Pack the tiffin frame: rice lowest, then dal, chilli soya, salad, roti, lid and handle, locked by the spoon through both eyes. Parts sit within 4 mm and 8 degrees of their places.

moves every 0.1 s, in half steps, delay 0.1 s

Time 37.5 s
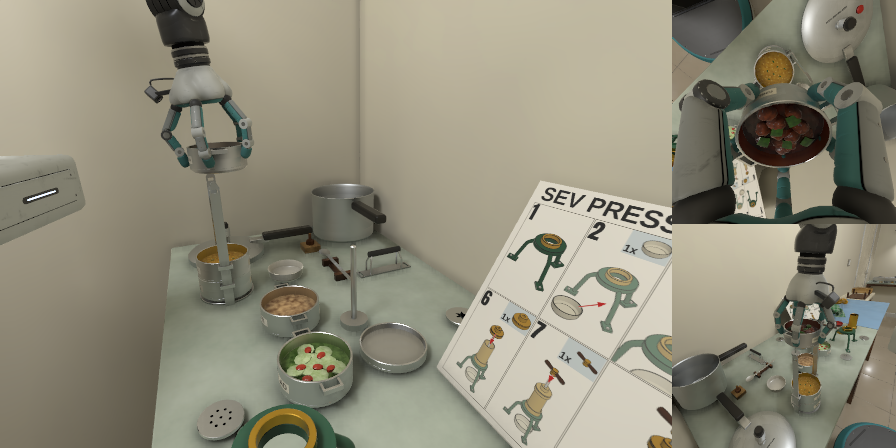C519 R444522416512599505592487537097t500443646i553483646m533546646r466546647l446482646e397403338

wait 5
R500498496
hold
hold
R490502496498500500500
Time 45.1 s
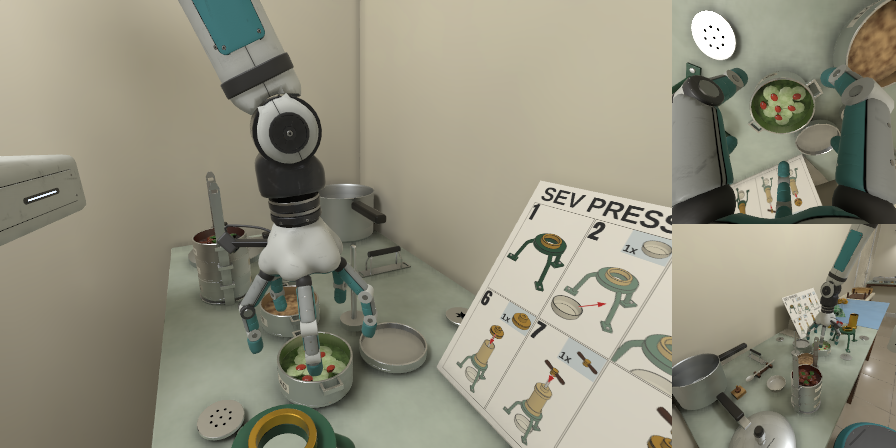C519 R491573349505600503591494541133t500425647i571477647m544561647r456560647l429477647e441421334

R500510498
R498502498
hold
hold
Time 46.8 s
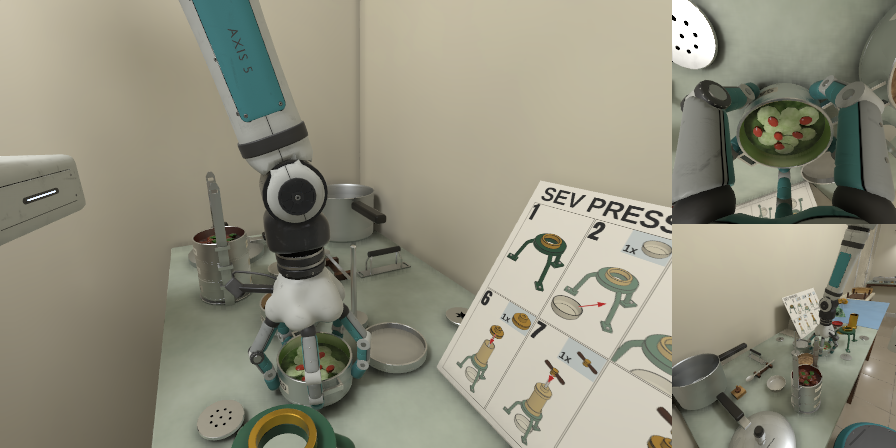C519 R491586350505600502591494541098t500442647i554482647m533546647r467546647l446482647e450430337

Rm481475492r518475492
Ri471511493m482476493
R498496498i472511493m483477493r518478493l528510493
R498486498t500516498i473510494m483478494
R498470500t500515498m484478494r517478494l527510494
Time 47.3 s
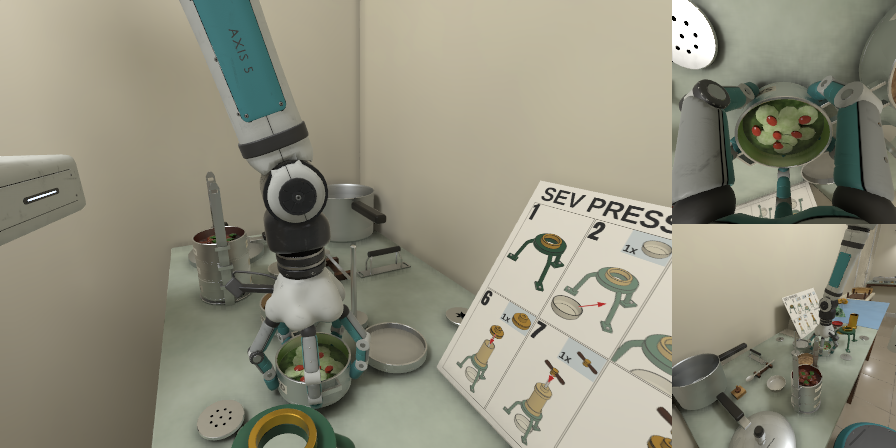C519 R491586350505600502591494541096t500442647i554482647m533545646r467544647l447482646e449429337

R498442502
R498418506
R493404516
R488400531
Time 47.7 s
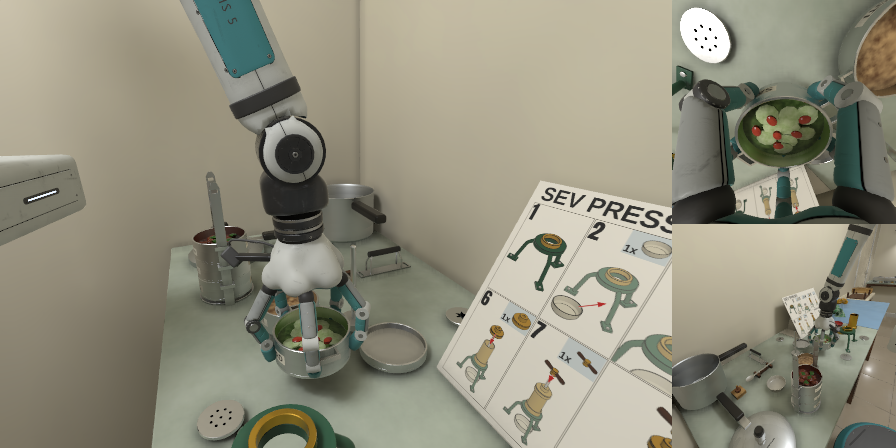C519 R490570352506600502591494541097t500442647i554481647m533545646r467544647l447482646e438419335

R484406549
R477414561
R473420567502502500500
R469424571
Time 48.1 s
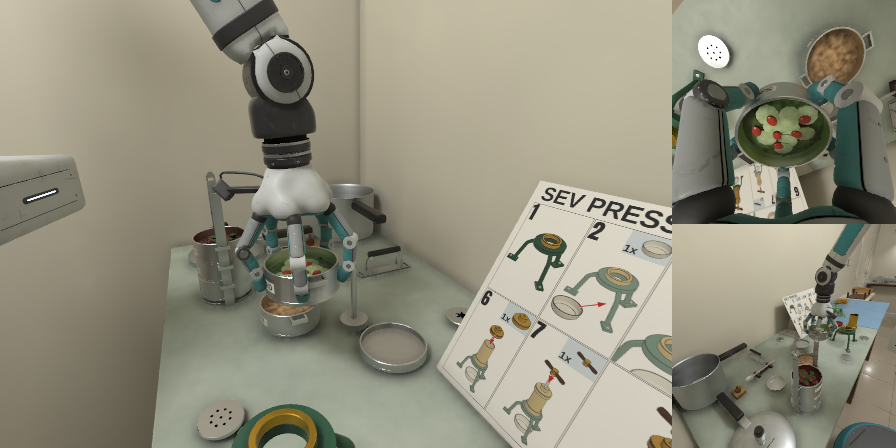C519 R486551364506600502591494540097t500442647i554481647m533545646r467544647l447482646e423410336

R465426570
R463426568
R461426566500502500500
R459426568
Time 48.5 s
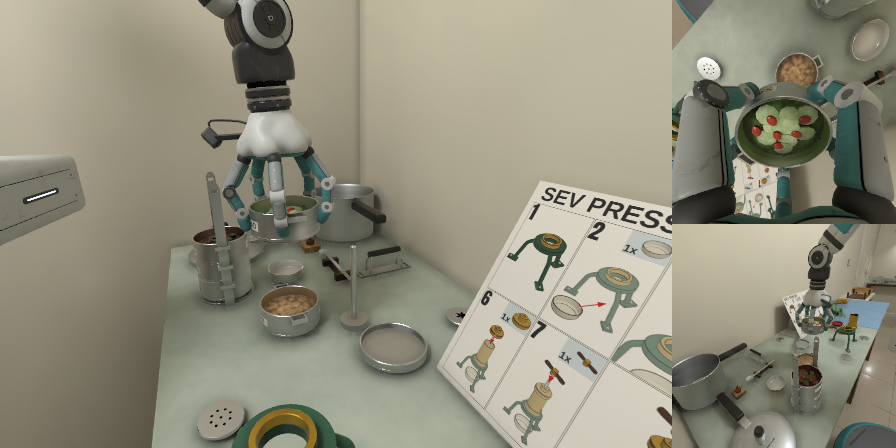C519 R478536380506600502592494539096t500442647i554481647m533545646r467544647l447482646e411405336

R453432570
R445440569
R438450571
R432460573502502502500
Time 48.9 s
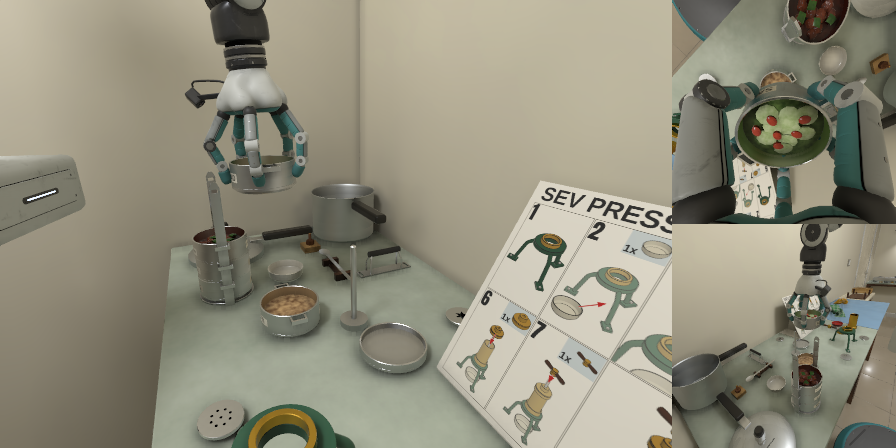C519 R467523396506600502592493539096t500442647i554482647m533545646r467544647l447482646e403403335

R427474571
R423482568
R427490559502500500500
R436496547
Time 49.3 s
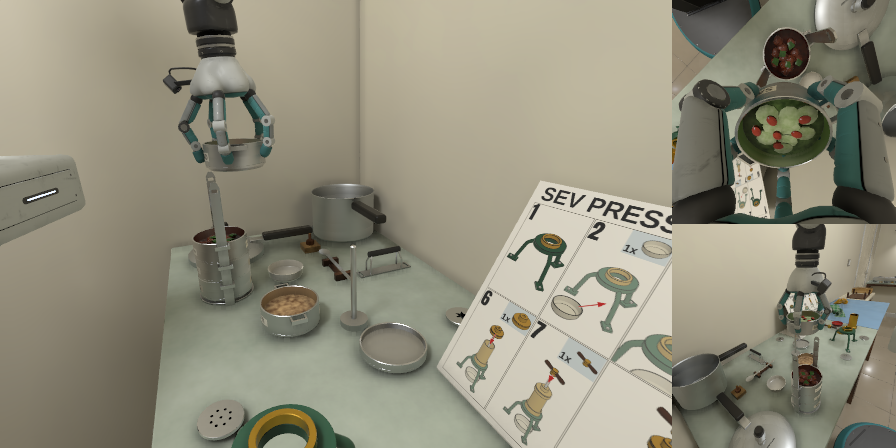C519 R451519411506600502592493538096t500442647i554482647m533545646r467544647l447482646e399403337

R455506530
R471512517500502500500
R488510507
R496506502i474511494m484479494r517479494l526510494
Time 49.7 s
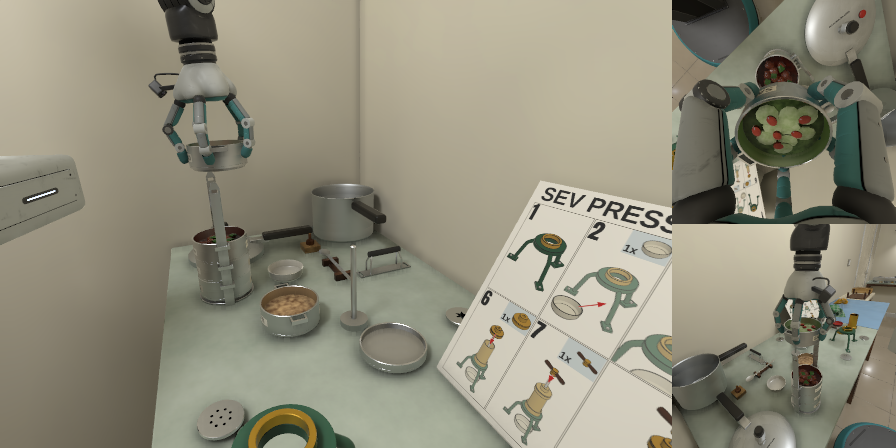C519 R444521416507600502593493537096t500442647i554482647m533545646r467544647l447482646e398403340

R500500498502500502500
R500498496
hold
hold
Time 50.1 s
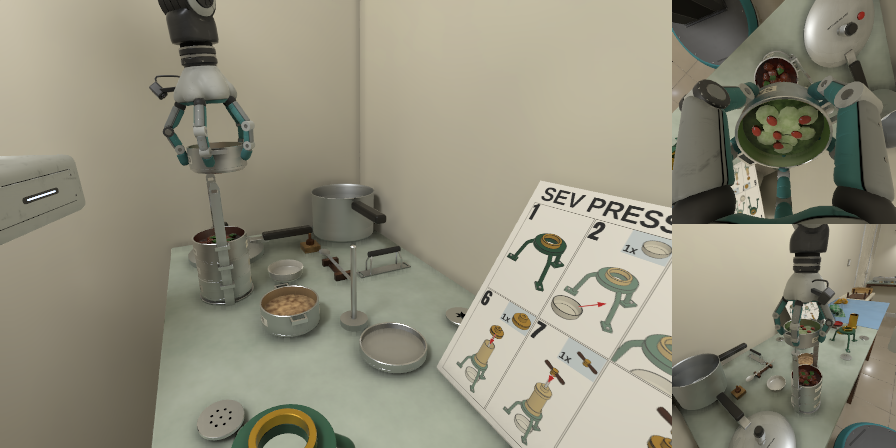C519 R444522416506600503593494537097t500442647i554482647m533545646r467545647l447482646e398403340

hold
R490502496498498498500
R484508491496498498500
R480522491496498498500
R482534491496498500500
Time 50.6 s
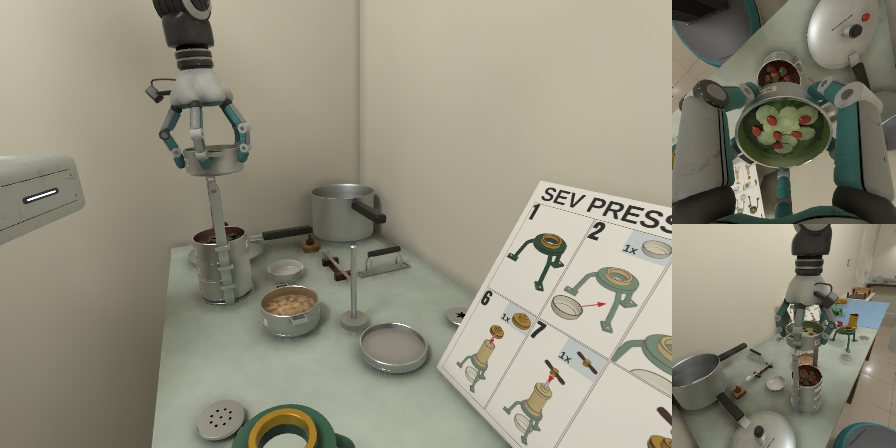C519 R442524415507600501592493538097t500442647i554482647m533545646r467545647l447482646e398403341

R488540493496498500500
R496536496
R498528498
R500516496
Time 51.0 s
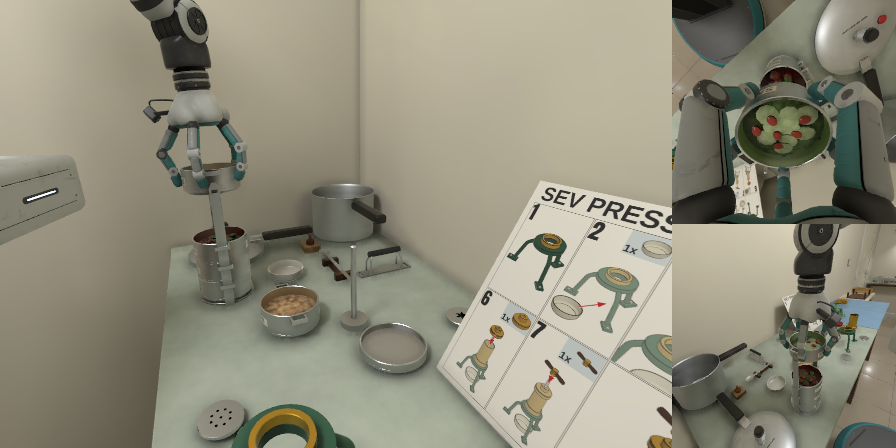C519 R440533415507600499592494539097t500442647i554482647m533545646r467545647l447482646e400405345

R500506494
R500502494
R500504496502500500500
R500510498504500500500
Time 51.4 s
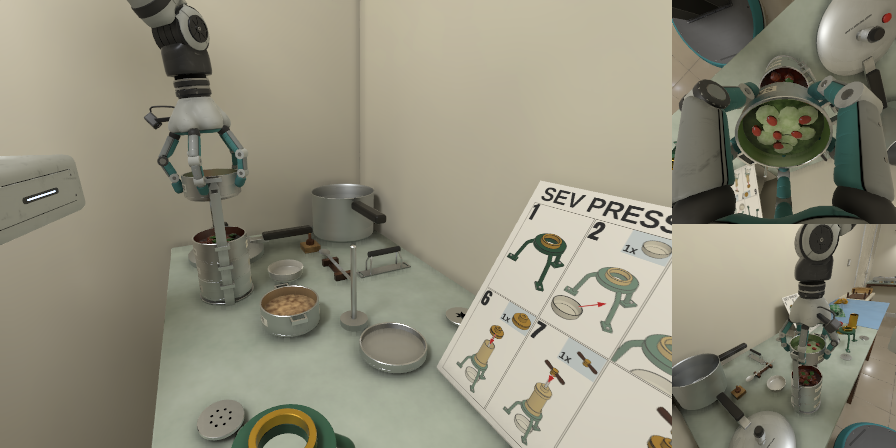C519 R441535414507600499592494539097t500442647i554482647m533545646r467545647l447482646e400405346

R500518498506500502500
R498526498506500502500
R498540498
R498552498
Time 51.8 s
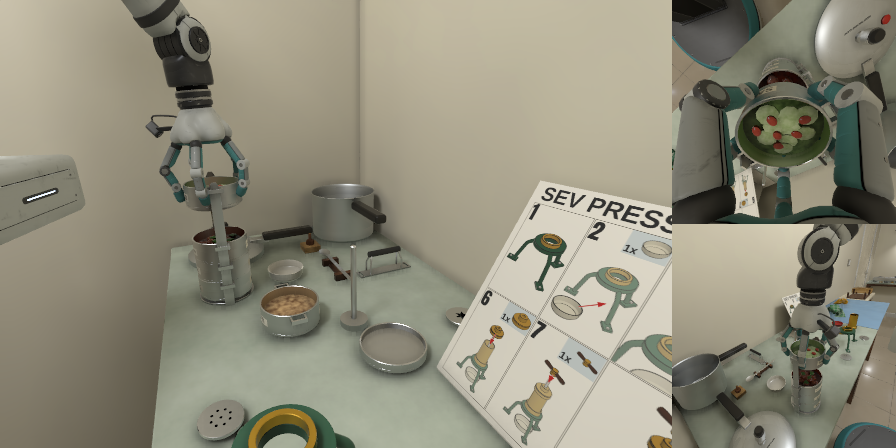C519 R441541414506600503592494539097t500442647i554482647m533545646r467545647l447482646e402407349

R498554498
R498550498
R500538498
R500526498
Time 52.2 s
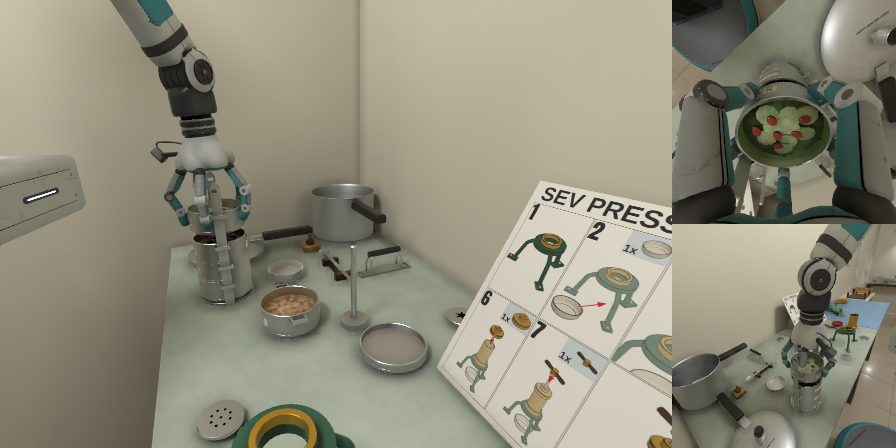C519 R441552414506600502592494539097t500442647i554482647m533545646r467545647l447482646e406411356

R498514498
R498508496
R498504498
R500500498
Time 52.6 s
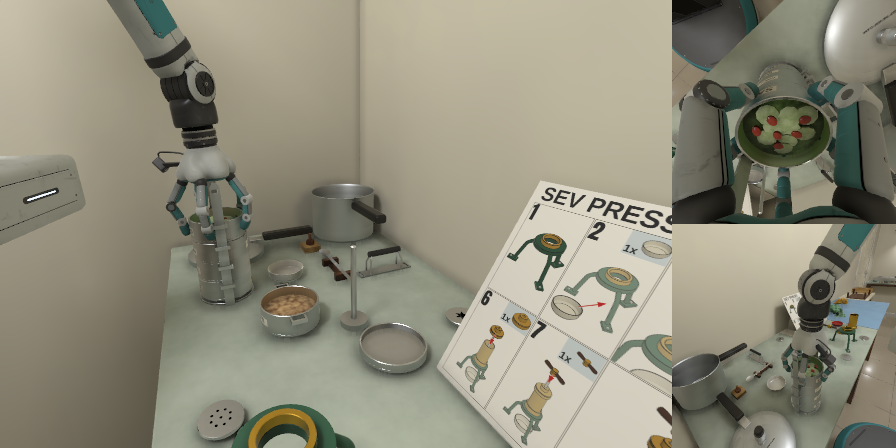C519 R441555414506600503592494539097t500442647i554482647m533545646r467545647l447482646e407412358

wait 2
Rt500511499i480507497m488484497r513484497l520507497
R498496498t500504500i493503500m496494500r505495500l507503500
Rt500499500i501500500m500501500r500501500l499500500
hold
Rt500499500m500500499r500500499
R500496498t500499500i501500500l499500500
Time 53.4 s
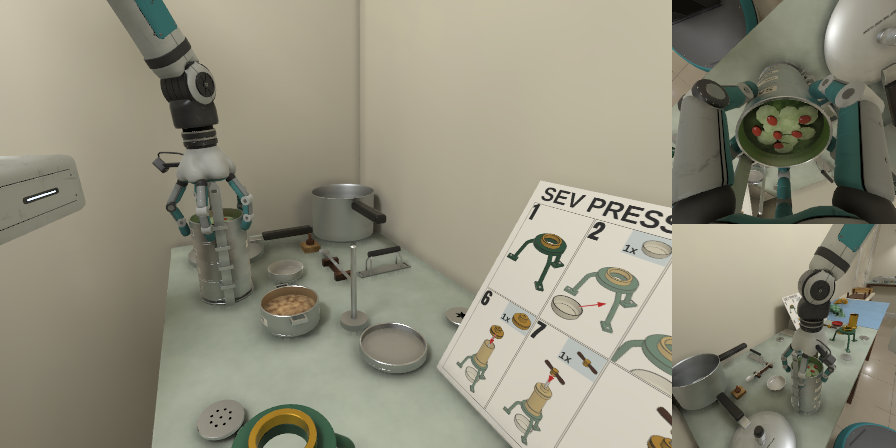C519 R441555414506600503592494539101t500440647i556481647m534547646r466547647l444481647e407412358

Rt500497500i502499500m501502500r498502500l498499500
R498494498t500494500i506498500m505506500r495507500l493498500
R498486498t500492500i510497500m507509500r493509500l489497500
R498474498t500490500i511497500m507510500r493509500l489497500
R500446498t500490500i510498500m506509500r494508500l490497500
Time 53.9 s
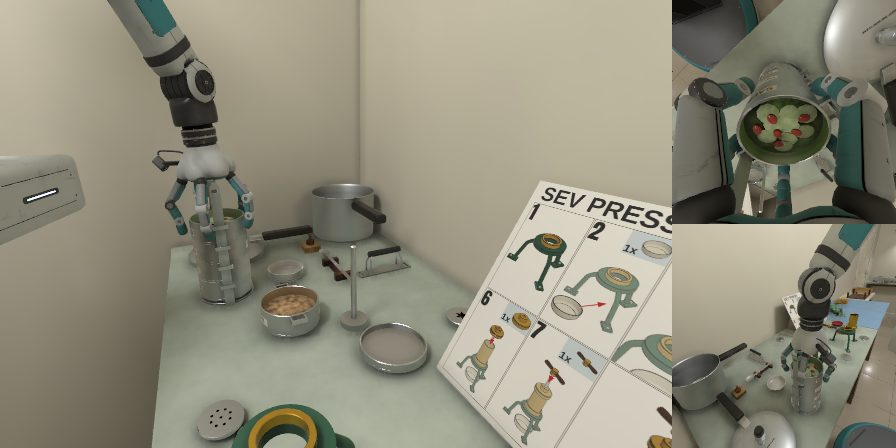C519 R441553414506600503592494539118t500433647i563479647m539554647r461554647l436479647e406410356

R498420498t500494500
R498402498r498503500
R500396496
R506396494502500500500
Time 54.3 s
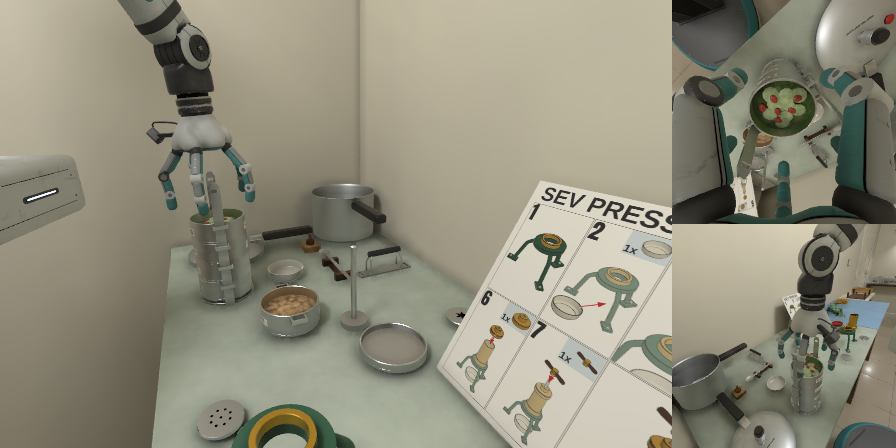C519 R441536414506600503592493539133t500425647i571477647m544561647r456560647l429476647e400404343

R517406489506502498500
R539434474510506492500
R562464461517512487500
R577494448519514485500
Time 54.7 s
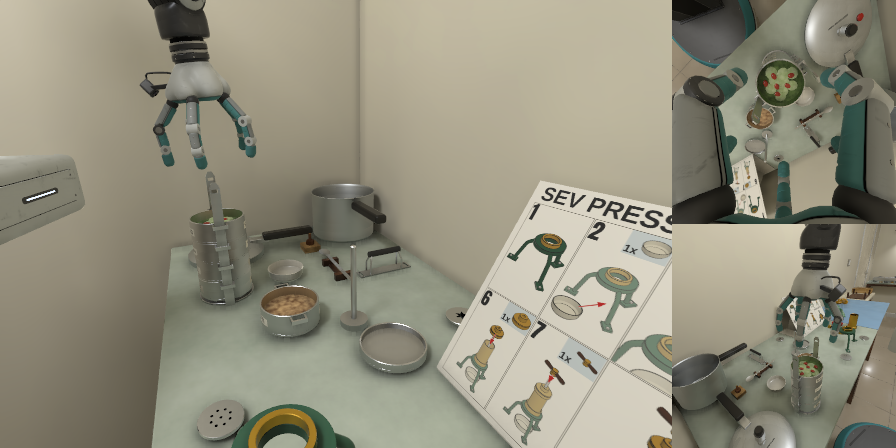C519 R447519411510599509593488535134t500425647i571477647m544561647r456560647l429476647e394401331

R581514440517514485500
R581528436513512485500
R577536434509510484500
R567552435503508488500
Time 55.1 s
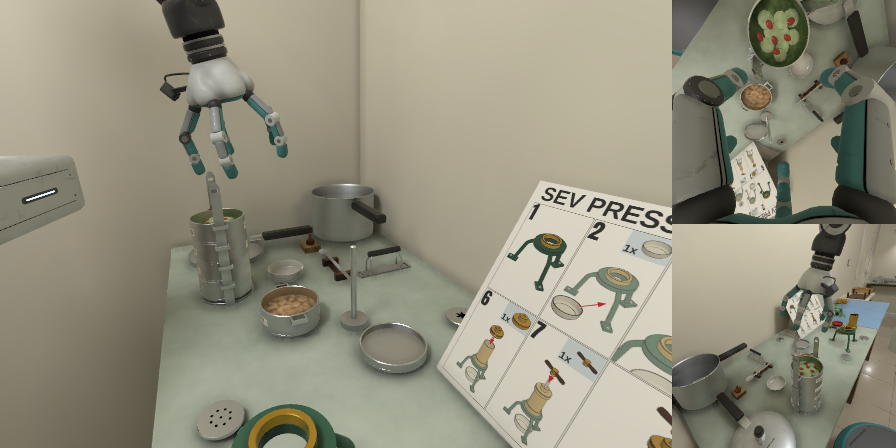C519 R464522398522596519593474524134t500425647i571477647m544561647r456560647l429476647e395401327

R555568443498504494500
R540586456494498500500
R527598471490494504500
R515606485488490507500
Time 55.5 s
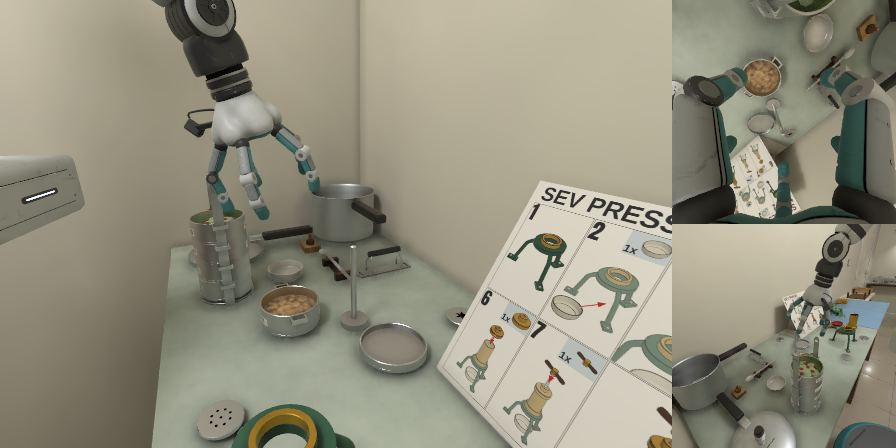C519 R475538388524596517593472524134t500425647i571477647m544561647r456560647l429476647e408404336

R504606492486488509500
R502604494486490509500
R500598496487490511500
R500582496492492510500
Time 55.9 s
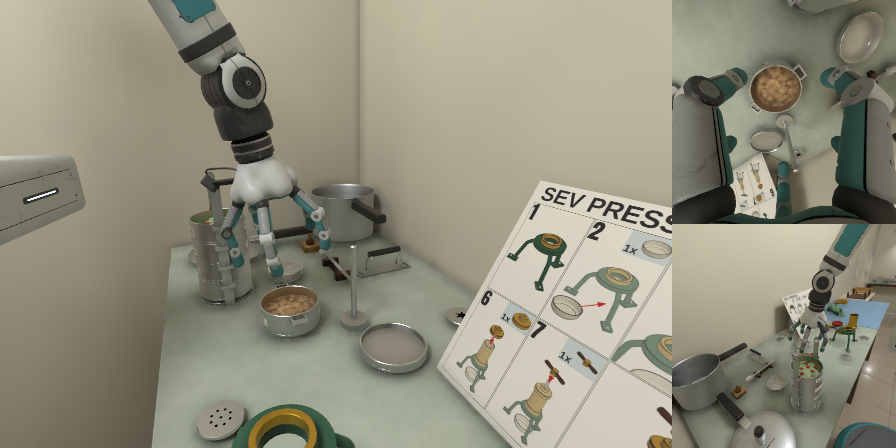C519 R477561386516598508593482534134t500425647i571477647m544561647r456560647l429476647e426415349

R500564496494496506500
R498542498
R498524498
R498508498500500500500
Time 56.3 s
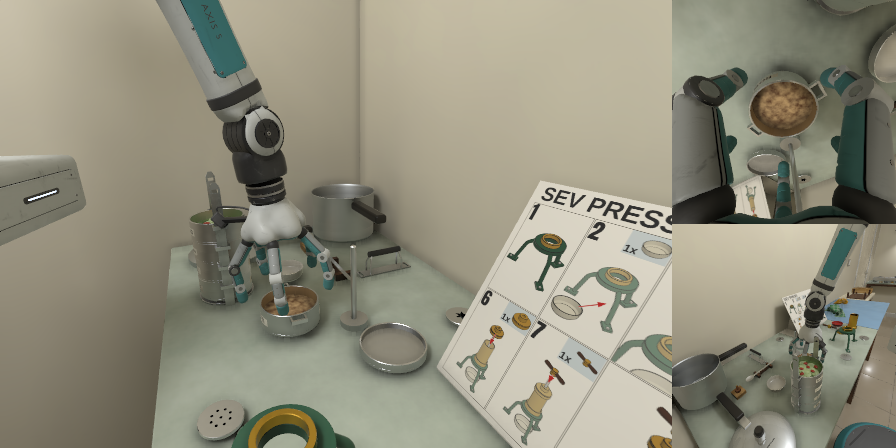C519 R477574386511599504592488537134t500425647i571477647m544561647r456560647l429476647e432422354

hold
R498498498
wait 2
R498510498t500506500i498500500m498497500r502498500l502501500
R500524500t500509500i495502500m496494500r504495500l506502500
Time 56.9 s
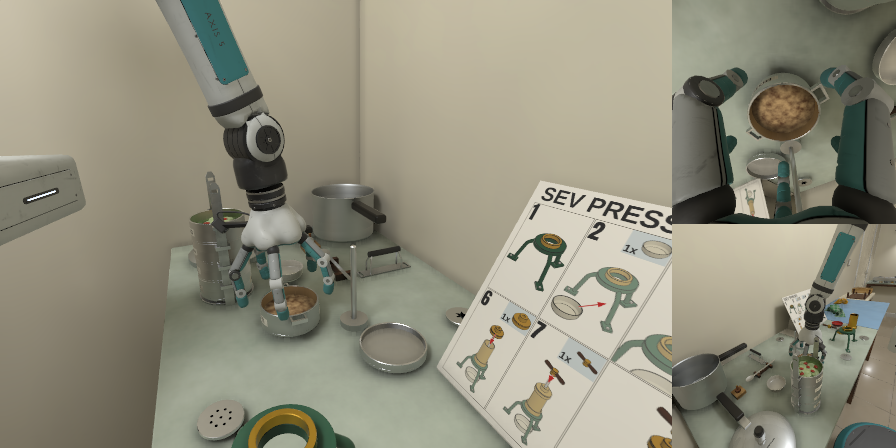C519 R477576386511599504592488537132t500426647i571477647m544560647r456560647l429477647e433423355

R500538500t500511500i491503500m494492500r506493500l509503500
R498546500t500508500i490503500m494491500r506491500l510504500
R498538500i490503500m493491500r507491500l510504500
R498524500t500503500i490503500m493491500r507491500l510504500
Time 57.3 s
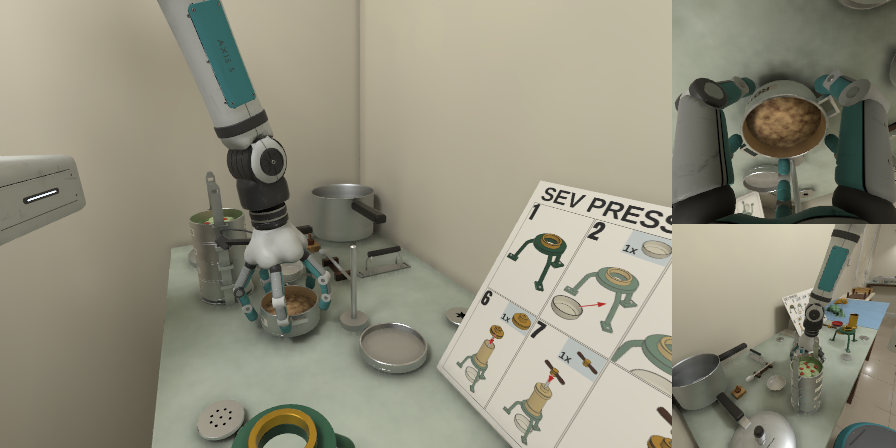C519 R477585386511599504592488537108t500438647i560481647m536550647r463550647l440481647e438429359

Rt500504500i490503500m497496500r503496500l510503500
R498502498t500506500i496501500m500499500r499501500l504501500
Rt500507500i501500500m500501500l499499500
Rt500499499i493502499m495494499r505493499l507502499
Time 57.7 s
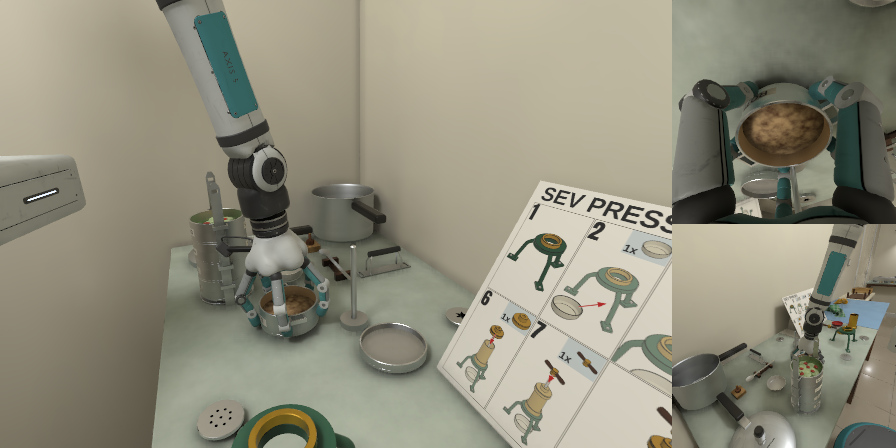C519 R477586386511599504592488537102t500442647i555482647m535548647r465549647l444482647e439430359

Rt500506499i481506497m488483497r512483497l519506497
Rt500515498i471509493m482474493r518475494l529509493
Rt500518498i470510493m482475493r518477494l530511493
hold
R498494498i471511493r517478494
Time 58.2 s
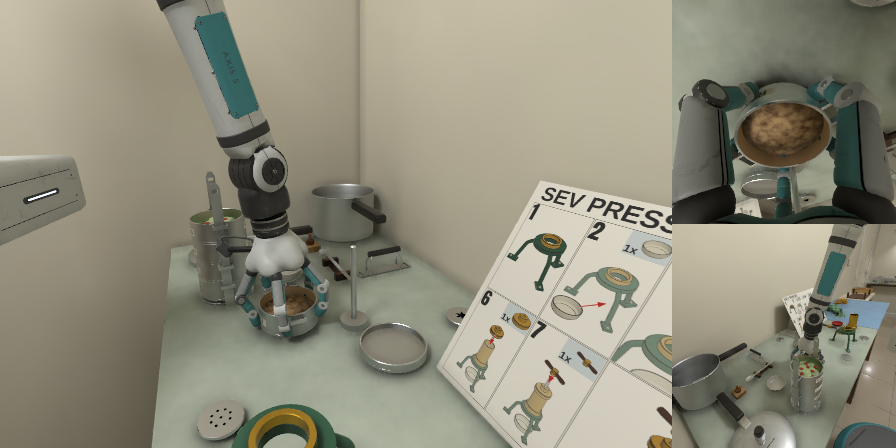C519 R477587386511599504592488537097t500442647i553482647m533545646r467545646l446482646e439430359

R498484498t500516498l529510493
R498470498i472511493m483477494
R498444498
R498418500
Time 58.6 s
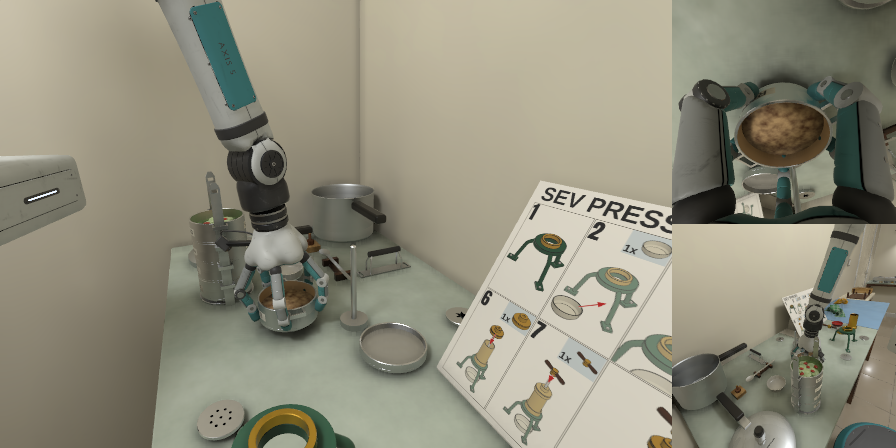C519 R477580386511599504592488537097t500442647i553482647m533545646r467545646l446482646e436426357

R496400504r516479495l529509494
R492392508
R487392513
R483392517
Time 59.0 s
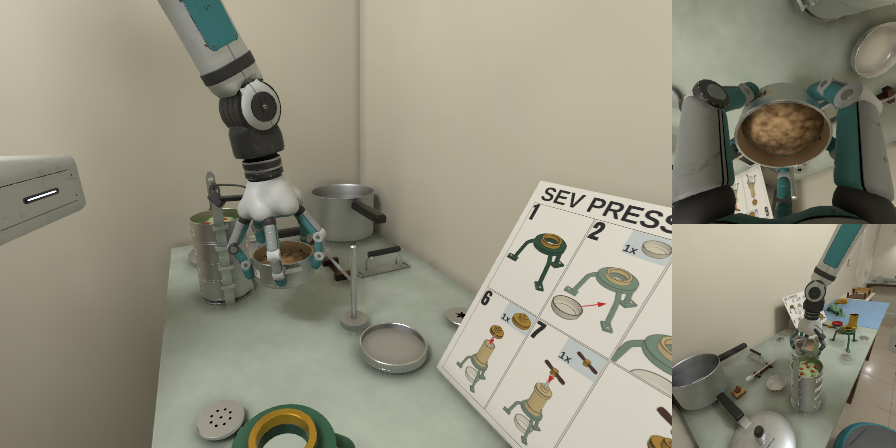C519 R476558388512599504592488537097t500442647i553482647m533545646r467545646l446482646e422413348

R481394519
R479396521
R473398527
R466402534
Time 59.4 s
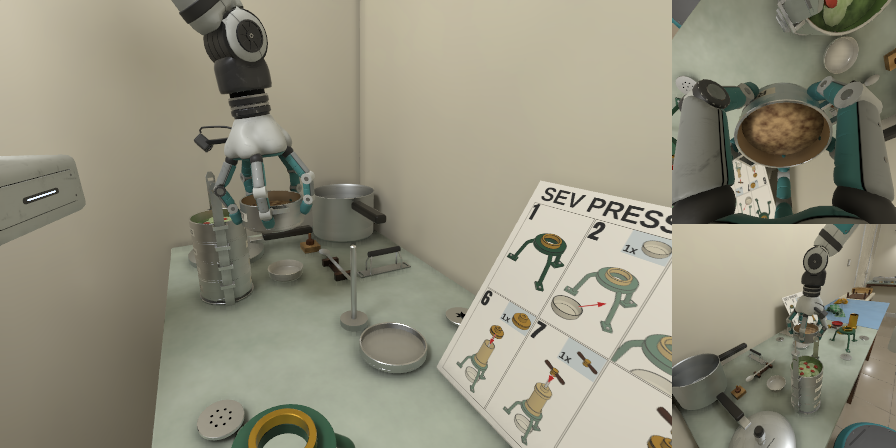C519 R471536393512599504592488537097t500442647i553482647m533545646r467545646l446482646e408405339

R456416544
R443430553502498500500
R431450561
R423468560
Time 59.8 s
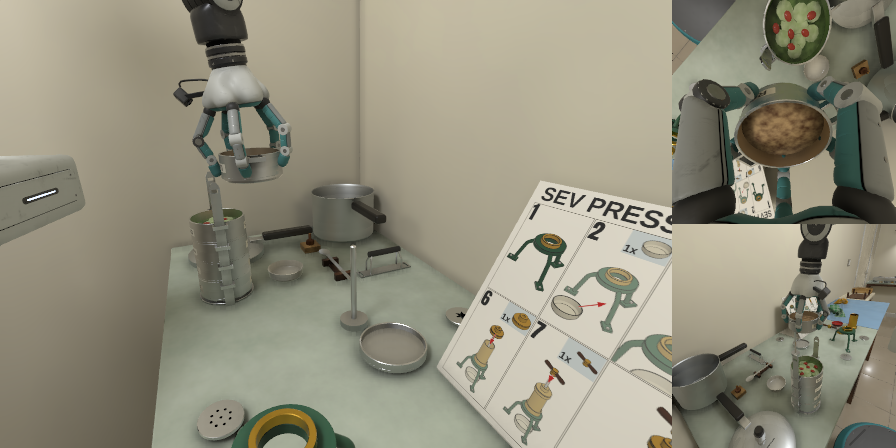C519 R459521405512599505592487538097t500442647i553482647m533545646r467545646l446482646e399402335

R425484552
R434494543
R453506530
R471514517
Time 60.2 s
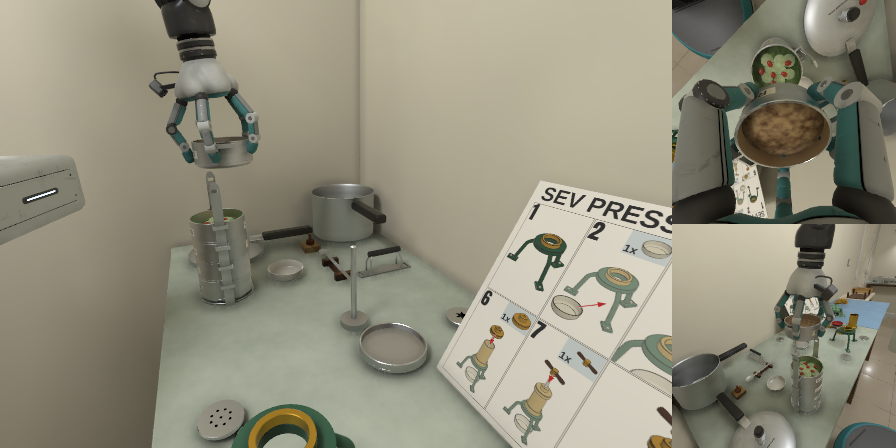C519 R446520415512599505592487538097t500442647i553482647m533545646r467545646l446482646e396402337

R488512505
Ri472510493m484477494l529508493
hold
R498498496
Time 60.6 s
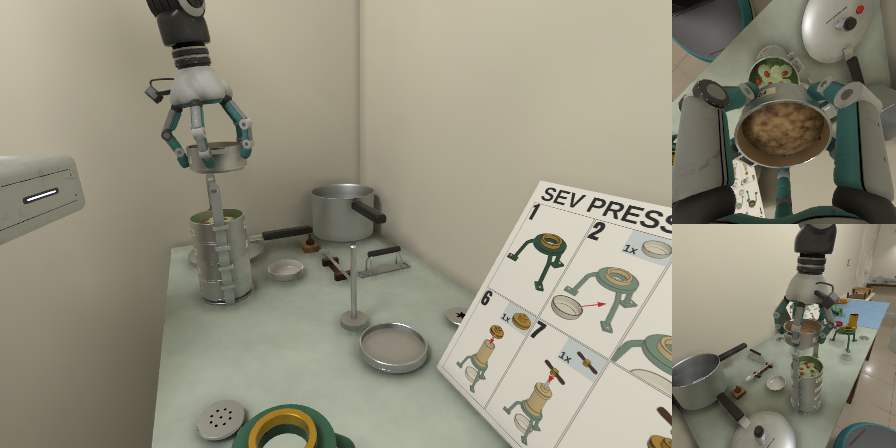C519 R444522416512599505592487538097t500442647i553482647m533544646r467545646l446482646e397403338

hold
hold
hold
R492502496498500500500
R484510493496502500500
